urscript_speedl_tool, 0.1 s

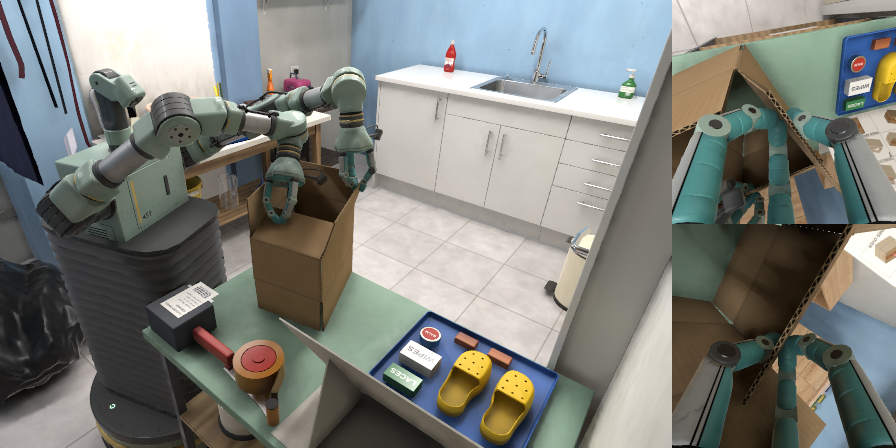R -124 510 901, -7 72 -69, -32 -67 -67, 1, tips 0 -10 147, 5 6 146, -4 6 145. L 61 464 995, 12 98 -18, 94 -17 -29, 5, tips 0 10 147, 12 -8 142, 1 -7 144. Base. Camera 1544, 1 50 87, 100 -1 0

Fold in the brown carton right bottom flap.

speedl(in_tool([-0.002, 0.004, 0.002, 0.00, 0.00, 0.00]), a=5) # right
rq_move(182) # right
set_thumb([0.000, 0.000, 0.000]) # right
set_index([0.000, 0.000, 0.000]) # right
set_middle([0.000, 0.000, 0.000]) # right
speedl(in_tool([-0.005, -0.001, -0.002, 0.00, 0.00, 0.00]), a=5) # left
rq_move(255) # left
set_thumb([0.000, 0.000, 0.000]) # left
set_index([0.000, 0.000, 0.000]) # left
set_middle([0.000, 0.000, 0.000]) # left
set_base([0.000, 0.000, 0.00])
